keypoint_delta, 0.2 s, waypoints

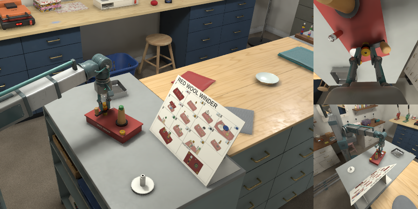R -220 891 1297, 0 100 0, -86 0 -52, 24. Base. Camera 986, 2 56 83, 100 -4 0

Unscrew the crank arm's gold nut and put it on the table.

R499500500475500510526500489 B500500500
